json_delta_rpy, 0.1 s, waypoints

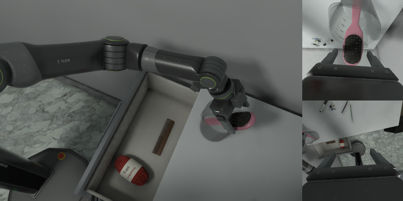R 599 89 767, 0 0 -100, 0 -100 0, 110. L 648 570 417, 62 0 -78, 0 100 0, 93. Camera 561 187 1219, -20 33 -92, 85 52 1

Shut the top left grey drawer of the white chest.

{"right": {"position": {"x": -1.3, "y": 0.4, "z": 0.2}, "rotation": {"roll": 0.1, "pitch": -0.1, "yaw": 0.1}}, "left": {"position": {"x": -51.8, "y": -0.1, "z": 17.4}, "rotation": {"roll": -0.1, "pitch": 0.2, "yaw": 0.0}}}
